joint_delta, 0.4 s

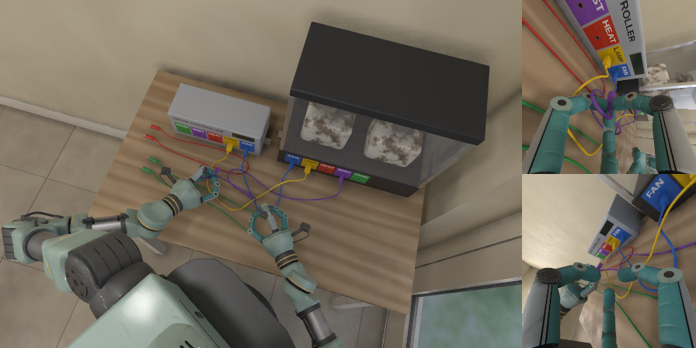R joints 27 18 -74 98 7 -4 -154, 394 179 91, 34 94 -8, -3 -8 -100, 28, tips 0 -22 133, 19 11 132, -19 11 133. L joints -37 45 -9 128 -32 -42 -75, 363 357 72, 94 6 -34, 32 24 92, 6, tips 0 13 133, 9 -6 134, -8 -5 133. Torso joints 434. Base. Camera 161 -9 1101, 28 24 -93, 72 -69 4

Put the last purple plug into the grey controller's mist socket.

R500500500499500500500499t500500500i500500500m500500500 L528401566396415411516498t500485489i480513481m519511481 B500500500
